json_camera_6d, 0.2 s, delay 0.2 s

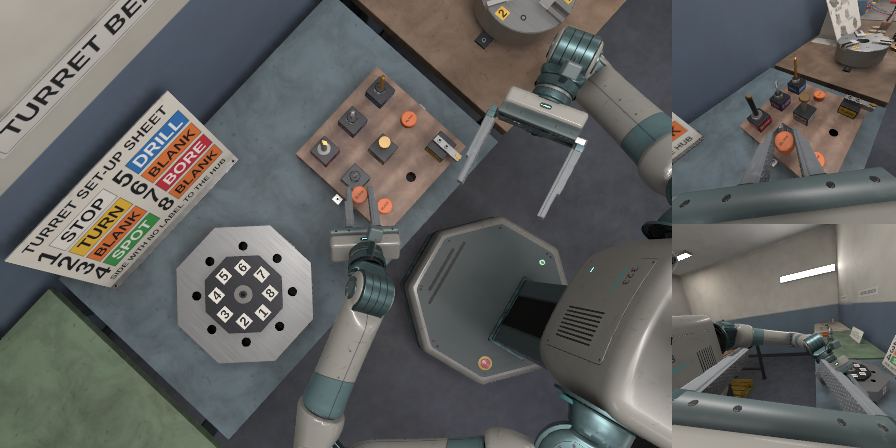R 273 -51 855, -46 89 1, -84 -44 32, 128. L 49 -63 1086, -4 -71 70, 100 -4 1, 34. Camera 1221, 1 -6 -100
{"right": {"position": [0.273, -0.051, 0.855], "rotation": [-0.285, -0.137, -0.949, -0.842, -0.436, 0.317], "gripper": 0.128}, "left": {"position": [0.049, -0.063, 1.086], "rotation": [-0.024, -0.704, -0.710, 0.999, -0.042, 0.008], "gripper": 0.034}}

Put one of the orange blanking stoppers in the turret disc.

{"right": {"position": [0.273, -0.050, 0.856], "rotation": [-0.286, -0.136, -0.949, -0.842, -0.437, 0.316], "gripper": 0.128}, "left": {"position": [-0.063, -0.016, 1.072], "rotation": [-0.023, -0.702, -0.712, 0.999, -0.045, 0.012], "gripper": 0.024}}
